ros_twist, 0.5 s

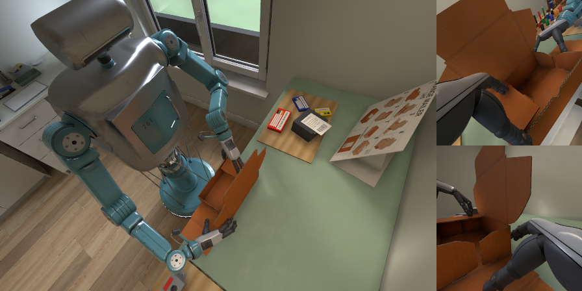R 470 -187 789, -15 75 -64, 86 41 29, 96, tips 19 -13 123, 21 98 126, 4 107 126. L 417 41 849, 3 -15 -99, -91 40 -8, 96, tips 16 9 123, 21 -105 124, 4 -108 125. Base. Camera 655 -280 1638, -36 41 -84, 87 47 -15

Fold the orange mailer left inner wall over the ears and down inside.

right_twist: {linear: {x: 0.000, y: 0.000, z: 0.000}, angular: {x: 0.00, y: 0.00, z: 0.00}}
right_gripper: {position: 0.085}
right_thumb: {thumb_x: -0.005, thumb_y: 0.001, thumb_z: 0.000}
right_index: {index_x: 0.000, index_y: 0.000, index_z: 0.000}
right_middle: {middle_x: 0.000, middle_y: 0.000, middle_z: 0.000}
left_twist: {linear: {x: -0.001, y: 0.002, z: 0.007}, angular: {x: 0.08, y: 0.12, z: -0.03}}
left_gripper: {position: 0.096}
left_thumb: {thumb_x: 0.000, thumb_y: 0.007, thumb_z: 0.000}
left_index: {index_x: 0.000, index_y: 0.000, index_z: 0.000}
left_middle: {middle_x: -0.001, middle_y: 0.002, middle_z: -0.001}
cmd_vel: {linear: {x: 0.000, y: 0.000}, angular: {z: 0.000}}
